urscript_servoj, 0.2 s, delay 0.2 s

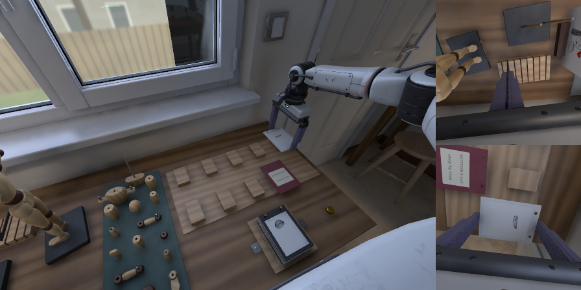R joints 89 52 -107 57 -81 75 -88, 548 -476 78, 0 -1 -100, 100 3 0, 123. L joints 93 63 -97 84 89 -81 27, 521 423 151, 10 1 -99, -10 100 0, 2. Torso joints 376. Base. Camera 146 -31 568, 66 -27 -70, -38 -92 0
servoj([1.5594, 0.9057, -1.8762, 0.9921, -1.4083, 1.3017, -1.5325]) # right
rq_move(9) # right
servoj([1.6314, 1.1030, -1.6948, 1.4733, 1.5578, -1.4119, 0.4686]) # left
rq_move(252) # left
set_torso([0.376])
set_base([0.000, 0.000, 0.0000])

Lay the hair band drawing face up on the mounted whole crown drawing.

servoj([1.6690, 1.1206, -1.9355, 1.5682, -1.5099, 1.3404, -1.1691]) # right
rq_move(17) # right
servoj([1.8498, 1.1017, -1.6568, 1.4809, 1.6218, -1.6307, 0.4224]) # left
rq_move(255) # left
